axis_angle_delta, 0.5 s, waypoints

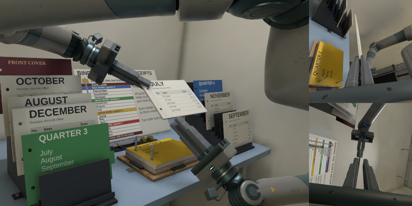R 373 99 172, 75 35 56, -57 -8 82, 14. L 497 139 262, -42 -82 -40, -59 -9 80, 4. Base. Camera -177 580 383, 80 -57 -21, -56 -82 10

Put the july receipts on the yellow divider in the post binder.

right position: 2.1 1.0 1.7; rotation: 0.38 0.92 0.06 0.1
left position: -0.7 0.3 -0.4; rotation: -0.24 0.92 -0.30 1.6; gripper: 0.0
base: 0.0 0.0 0.0
